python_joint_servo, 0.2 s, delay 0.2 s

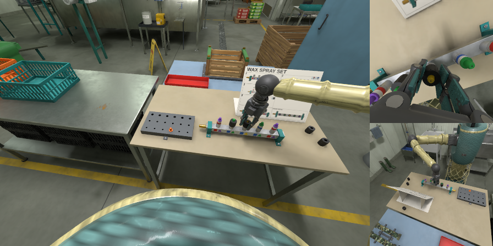R joints 108 54 66 116 96 76 -81, 665 -241 70, 0 1 -100, -64 -77 -1, 31. Torso joints 641. Base. Camera 128 11 618, 66 10 -74, 15 -99 0
arm.servo_j([1.880, 0.950, 1.152, 2.020, 1.667, 1.334, -1.422])
arm.gripper.move(0.031)
torso.move(0.641)
base.move(0.000, 0.000, 0.000)

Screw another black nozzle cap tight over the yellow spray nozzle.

arm.servo_j([1.895, 0.944, 1.131, 2.019, 1.673, 1.325, -0.600])
arm.gripper.move(0.020)
